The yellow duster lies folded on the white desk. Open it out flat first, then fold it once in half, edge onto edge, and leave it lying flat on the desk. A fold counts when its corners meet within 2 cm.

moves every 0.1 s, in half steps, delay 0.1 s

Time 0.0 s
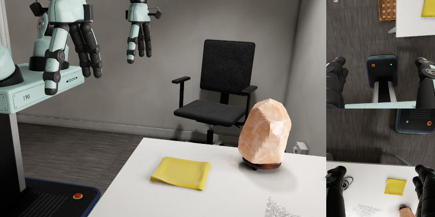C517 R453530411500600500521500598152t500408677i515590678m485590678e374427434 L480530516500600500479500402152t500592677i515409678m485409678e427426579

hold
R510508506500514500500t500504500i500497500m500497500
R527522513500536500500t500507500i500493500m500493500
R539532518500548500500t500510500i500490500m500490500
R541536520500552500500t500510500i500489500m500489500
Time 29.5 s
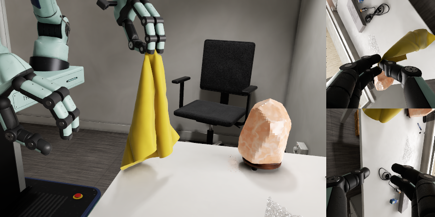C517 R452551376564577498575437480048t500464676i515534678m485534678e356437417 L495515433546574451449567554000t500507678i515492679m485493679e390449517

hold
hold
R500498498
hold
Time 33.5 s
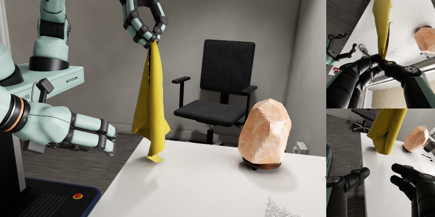C517 R469563392550553568586473457048t500464676i515534678m485534678e378475394 L494509439523582448592500540000t500507678i515492679m485493679e410440532

R515512521522490509500 L502506508511548479500
R513514519523492511500 L500508506511550479500
R515514519521490511500 L500510506511550481500
R515512521521490511500 L502508506511548481500
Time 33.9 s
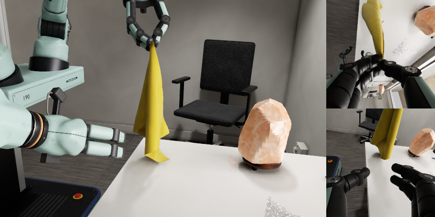C517 R471565396542546578590485460048t500464676i515534678m485534678e386486393 L494511440517583447599485508000t500507678i515492679m485493679e416440535

R515512521523490511500 L502508506511550481500
R513514519523490511500 L500508506511550481500
R515514519520490509500 L502508506509546484500
R509508514512494505500 L500506504506528490500
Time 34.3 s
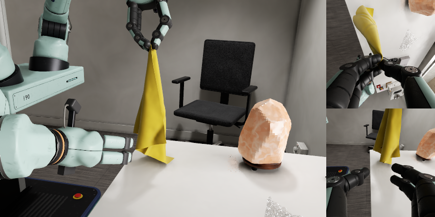C517 R474567401533536587594499465048t500464676i515534678m485534678e395500394 L494513442510585449592472472000t500507678i515492679m485493679e422443536

hold
hold
hold
hold
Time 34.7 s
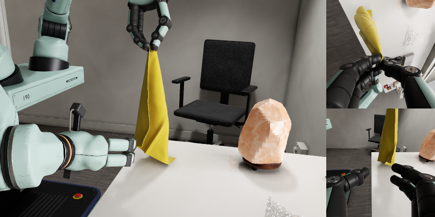C517 R474568401532534588594500466048t500464676i515534678m485534678e395502394 L494513442509586449590471468000t500507678i515492679m485493679e422443536

hold
hold
hold
hold
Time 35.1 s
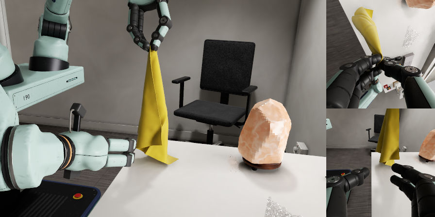C517 R474568401532534588594500466048t500464676i515534678m485534678e395502394 L494513442509586449590471468000t500507678i515492679m485493679e422443536

hold
hold
hold
hold
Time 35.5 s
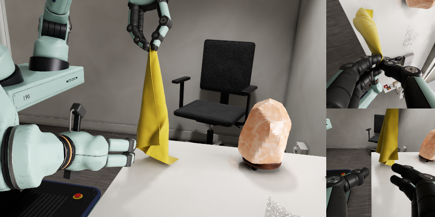C517 R474568401532534588594500466048t500464676i515534678m485534678e395502394 L494513442509586449590471468000t500507678i515492679m485493679e422443536

hold
hold
hold
hold
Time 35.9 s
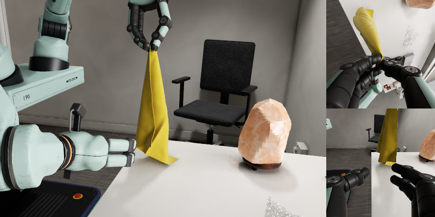C517 R474568401532534588594500466048t500464676i515534678m485534678e395502394 L494513442509586449590471468000t500507678i515492679m485493679e422443536

hold
hold
hold
hold
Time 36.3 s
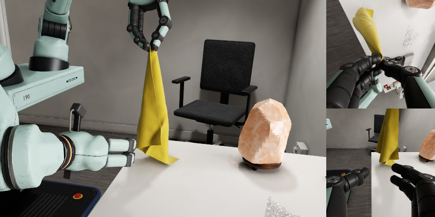C517 R474568401532534588594500466048t500464676i515534678m485534678e395502394 L494513442509586449590471468000t500507678i515492679m485493679e422443536

hold
hold
hold
hold
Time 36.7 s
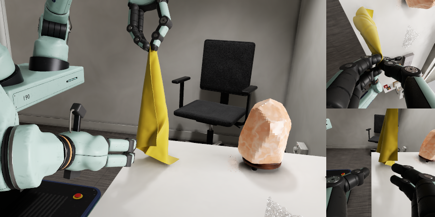C517 R474568401532534588594500466048t500464676i515534678m485534678e395502394 L494513442509586449590471468000t500507678i515492679m485493679e422443536

hold
hold
hold
hold
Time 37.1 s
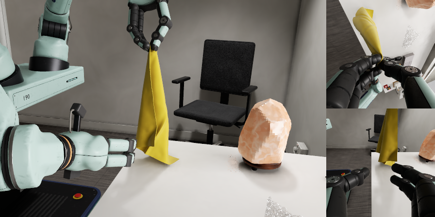C517 R474568401532534588594500466048t500464676i515534678m485534678e395502394 L494513442509586449590471468000t500507678i515492679m485493679e422443536

hold
hold
hold
R502500502 L500498500500504500500
R504498508 L500498502500516496500
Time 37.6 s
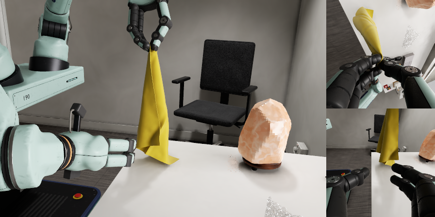C517 R474568401532534588594500466048t500464676i515534678m485534678e395502394 L494513442509586449590471467000t500507678i515492679m485493679e423444536

R505498514500498500500 L498498506502528494500
R507496518500496500500 L498498508502534494500
R507496518 L498500506502536494500
R507498518500498500500 L498500506502536492500
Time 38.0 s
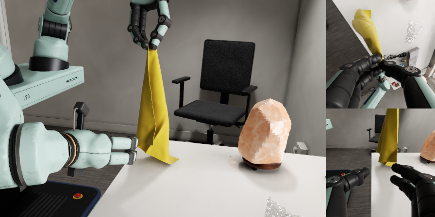C517 R476567405530534589595500468048t500464676i515534678m485534678e396501395 L494513443501586449578468447000t500507678i515492679m485493679e427446538

R507498518500496500500 L496498506502536492500
R507496518500496500500 L496498506502534494500
R507498518500496500500 L498500504502534494500
R507498518 L498498506502536494500
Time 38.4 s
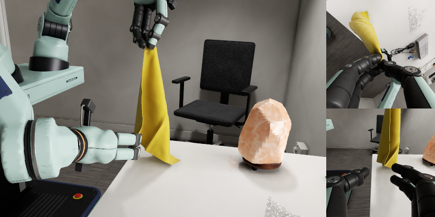C517 R477567408528534590595500470048t500464676i515534678m485534678e398500396 L493512444494587451562465430000t500507678i515493679m485493679e433450538

R507498518500498500500 L496498506502536494500
R507496518500496500500 L496500506502536494500
R505498516 L496498504500532494500
R504500510 L498500502500520496500
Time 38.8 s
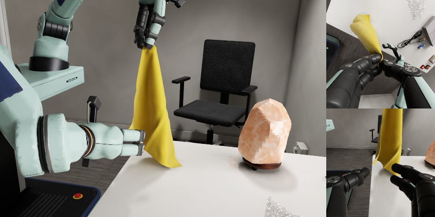C517 R478566412526534590596500472048t500464676i515534678m485534678e399498396 L492512445486588455539463416000t500507678i515493679m485493679e438456537

hold
hold
hold
hold
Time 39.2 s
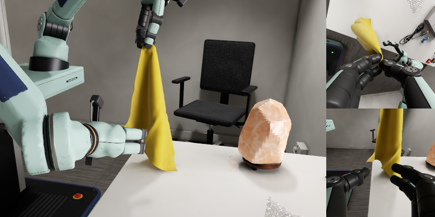C517 R479567413526534590596500472048t500464676i515534678m485534678e399498397 L492512445484588456534463414000t500507678i515493679m485493679e438457537

hold
hold
hold
hold
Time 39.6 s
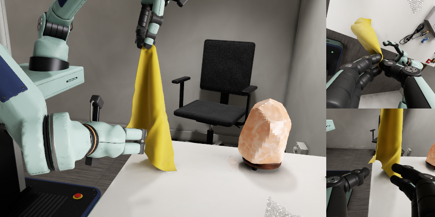C517 R479567413526534590596500472048t500464676i515534678m485534678e399498397 L492512445484588456534463414000t500507678i515493679m485493679e438457537

hold
hold
hold
hold
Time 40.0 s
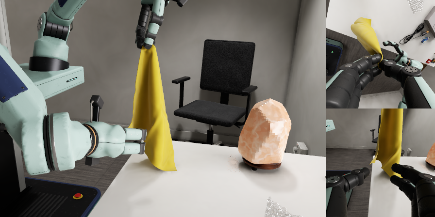C517 R479567413526534590596500472048t500464676i515534678m485534678e399498397 L492512445484588456534463414000t500507678i515493679m485493679e438457537

hold
hold
hold
hold
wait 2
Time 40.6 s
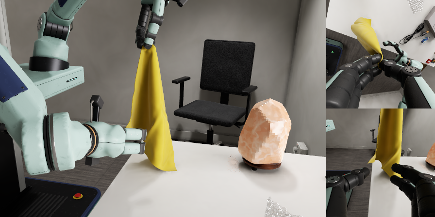C517 R479567413526534590596500472048t500464676i515534678m485534678e399498397 L492512445484588456534463414000t500507678i515493679m485493679e438457537

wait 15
R493500514500510500500
R485502529502518498500
R482502535502524498500
R482504537502528498500
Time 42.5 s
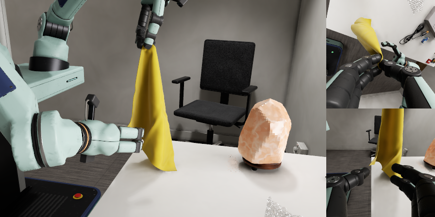C517 R476567419538533586592500460048t500464676i515534678m485534678e392490395 L492512445484588456534463414000t500507678i515493679m485493679e438457537

R480504541502530500500 L500500500
R478504545502532500500
R478504545502532498500
R486506541500526500500
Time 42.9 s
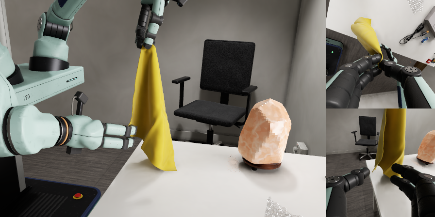C517 R473568427555531577581500442048t500464676i515534678m485534678e381479394 L492512445484588456534463414000t500507678i515493679m485493679e438457537

R498508534500516500500
R511508529500508500500
R517510527
R519510525
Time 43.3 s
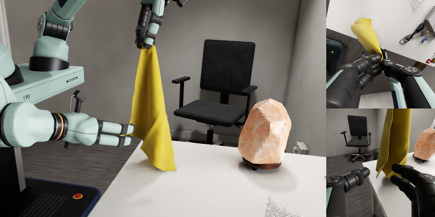C517 R475570433561531573577500436048t500464676i515534678m485534678e379478394 L492512445484588456534463414000t500507678i515493679m485493679e438457537

R519510525
R519508523
R519508521
R513506513
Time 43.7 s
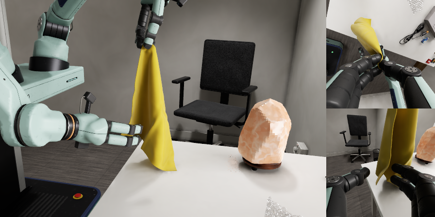C517 R479572439561531573577500436048t500464676i515534678m485534678e383480394 L492512445484588456534463414000t500507678i515493679m485493679e438457537

R504502506
hold
hold
hold
Rt500502500i500499500m500498500
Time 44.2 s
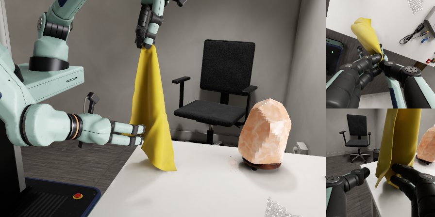C517 R480572439561531573577500436048t500464676i515534678m485534678e383480394 L492512445484588456534463414000t500507678i515493679m485493679e438457537

Rt500505500i500496500m500495500
hold
Rt500505500i500496500m500495500
Rt500505500i500496500m500495500
Ri500496500m500495500
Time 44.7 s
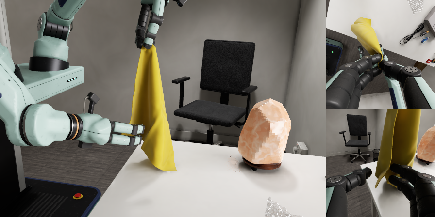C517 R480572439561531573577500436036t500470676i515530678m485528678e383480394 L492512445484588456534463414000t500507678i515493679m485493679e438457537

Rt500505500i500496500m500495500
Rt500504500i500496500m500495500
Rt500504500i500496500m500495500
Rt500504500i500496500m500495500
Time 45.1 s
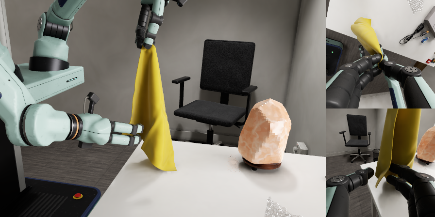C517 R480572439561531573577500436026t500475676i515525678m485523678e383480394 L492512445484588456534463414000t500507678i515493679m485493679e438457537

Rt500504500i500496500m500495500
Rt500504500i500496500m500495500
Rt500504500i500496500m500495500
Rt500504500i500496500m500495500
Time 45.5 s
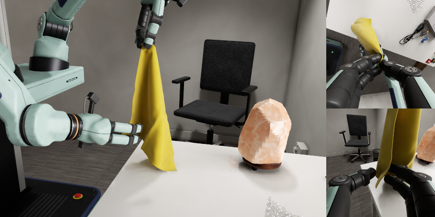C517 R480572439561531573577500436016t500480676i515520678m485517678e383480394 L492512445484588456534463414000t500507678i515493679m485493679e438457537

Rt500504500i500496500m500495500
Rt500504500i500496500m500495500
Rt500504500i500496500m500495500
Rt500504500i500496500m500495500
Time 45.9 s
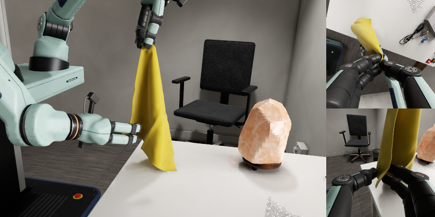C517 R480572439561531573577500436008t500484676i515516678m485512678e383480394 L492512445484588456534463414000t500507678i515493679m485493679e438457537

Rt500504500i500496500m500495500
Rt500504500i500496500
Rt500504500i500496500
Rt500504500i500496500m500496500
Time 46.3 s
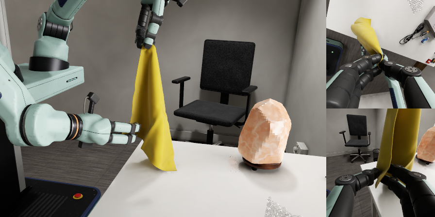C517 R480572439561531573577500436000t500489676i515511678m485507678e383480394 L492512445484588456534463414000t500507678i515493679m485493679e438457537

Rt500504500i500496500m500496500
Rt500505500i500496500
Rt500506500i500496500
Rt500501499i500495500
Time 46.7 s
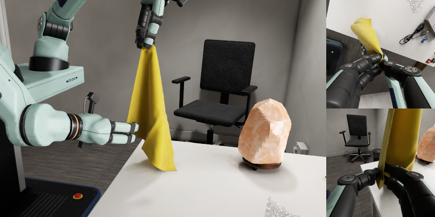C517 R480572439561531573577500436000t500491678i515508678m485507680e383480394 L492512445484588456534463414000t500507678i515493679m485493679e438457537

Ri500494500m500496498
Rt500507497i500497498m500493497
Rt500511496i500495497m500491496
Rt500515494i500493496m500489495
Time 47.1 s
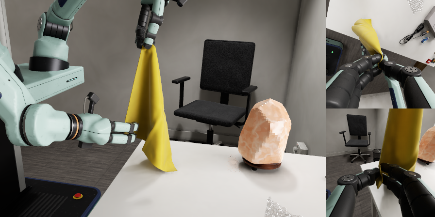C517 R480572439561531573577500436000t500491677i515508679m485507679e383480394 L492512445484588456534463414000t500507678i515493679m485493679e438457537

hold
hold
hold
hold
hold
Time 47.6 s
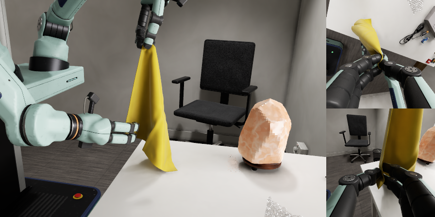C517 R480572439561531573577500436000t500492677i515508679m485507679e383480394 L492512445484588456534463414000t500507678i515493679m485493679e438457537

hold
hold
hold
R502496496496500500500 L502500502500498500500
R507478476484500499500 L510504506496490498500
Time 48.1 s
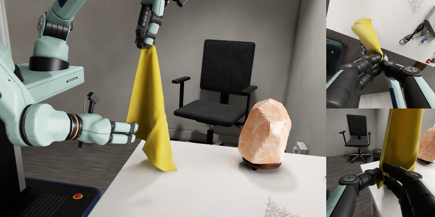C517 R480572438561533572577498436000t500492677i515508679m485507679e383480394 L492512445485588455536462414000t500507678i515493679m485493679e438457537

R514458457472500497500 L519508511492480496500e483454529
R518450449464500498500 L523510517492474494500e479450531
R518450449464502498500 L525512517492474492500
R517452447464502498500 L525512515492476492500
